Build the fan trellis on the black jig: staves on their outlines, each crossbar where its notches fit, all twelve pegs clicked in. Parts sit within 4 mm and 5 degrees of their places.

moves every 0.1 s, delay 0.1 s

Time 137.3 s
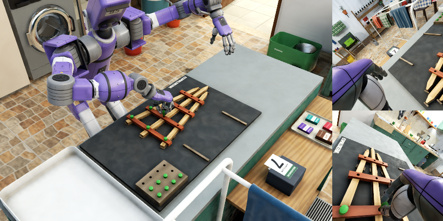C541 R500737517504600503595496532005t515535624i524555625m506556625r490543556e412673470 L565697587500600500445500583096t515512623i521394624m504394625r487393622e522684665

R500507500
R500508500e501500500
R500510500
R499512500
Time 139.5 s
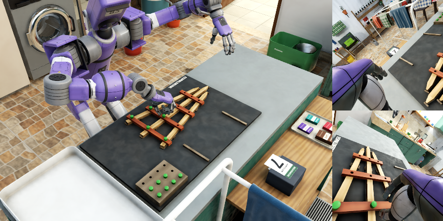C541 R500733508503600503596496527022t515528624i523565625m506566625r490540565e408672470 L565697587500600500445500583096t515512623i521394624m504394625r487393622e522684665

R501500448499507501500r500500501
R501500445499507501500
R501500445499507500500
R501500444499507500500e497505499
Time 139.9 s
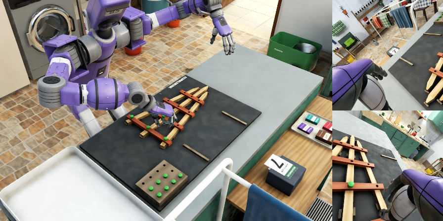C541 R501733486502600502598497518022t515528624i523565625m506566625r490540566e403676468 L565697587500600500445500583096t515512623i521394624m504394625r487393622e522684665

R501501447500507501500
R502500450499507501500
R501500452499506501500
R501500455499506500500
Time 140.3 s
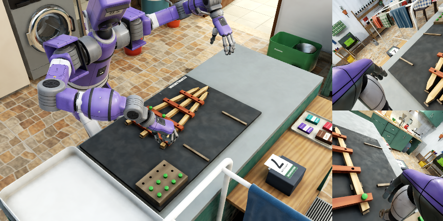C541 R502733463501600501600499508022t515528624i523565625m506566625r490540566e405678468 L565697587500600500445500583096t515512623i521394624m504394625r487393622e522685665

R501500459499506500500
R501501461499505501500
R501500465499504501500e514502502
R500501468499504500500e513500502
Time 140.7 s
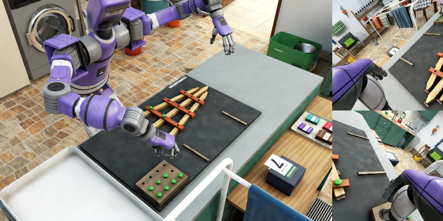C541 R503733446500600501600500501022t515528624i523565625m506566625r490540566e410681469 L565697587500600500445500583096t515512623i521394624m504394625r487393622e522685665

R501501472499504500500e512503503
R501506476499504500500
R501512483500503501500
R501514491500502500500
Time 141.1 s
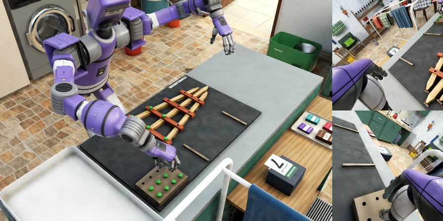C541 R503735435500600500600500495022t515528624i523565625m506566625r490540566e416683470 L565697587500600500445500583096t515512623i521394624m504394625r487393622e522684665

R500515496
R500512498499501500500
R500510500
hold
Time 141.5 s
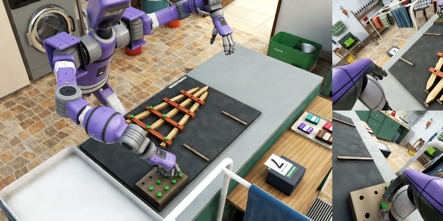C541 R503741433500600500600500493022t515528624i523565625m506566625r490540566e416686470 L565697587500600500445500583096t515512623i521394624m504394625r487393622e522684665

hold
hold
Rt500505500i500496500m500495500
hold
Ri500496500m500495500
